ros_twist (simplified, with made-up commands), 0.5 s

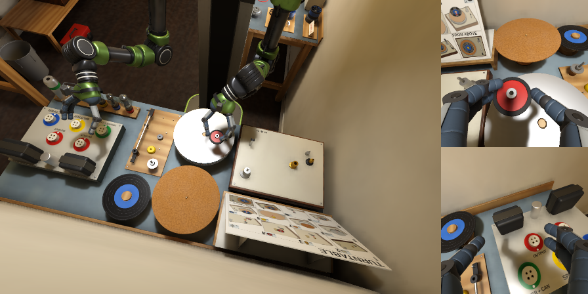R 589 -387 222, 72 -25 -64, -32 -95 0, 90, tips 0 -54 145, 12 53 146, -12 53 146. L 509 86 202, 74 -2 -68, -14 -98 -13, 47, tips 0 32 145, 12 -25 145, -12 -38 147. Base. Camera 862 110 889, -41 0 -91, -19 98 9

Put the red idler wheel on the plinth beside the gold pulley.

right_twist: {linear: {x: 0.000, y: 0.001, z: 0.000}, angular: {x: 0.00, y: 0.00, z: 0.00}}
right_gripper: {position: 0.090}
right_thumb: {thumb_x: 0.000, thumb_y: 0.000, thumb_z: 0.000}
right_index: {index_x: 0.000, index_y: 0.000, index_z: 0.000}
right_middle: {middle_x: 0.000, middle_y: 0.000, middle_z: 0.000}
left_twist: {linear: {x: 0.009, y: 0.238, z: -0.027}, angular: {x: 0.00, y: 0.00, z: 0.34}}
left_gripper: {position: 0.031}
left_thumb: {thumb_x: 0.000, thumb_y: -0.002, thumb_z: -0.001}
left_index: {index_x: 0.000, index_y: 0.000, index_z: 0.000}
left_middle: {middle_x: 0.000, middle_y: 0.002, middle_z: 0.000}
cmd_vel: {linear: {x: 0.000, y: 0.000}, angular: {z: 0.000}}
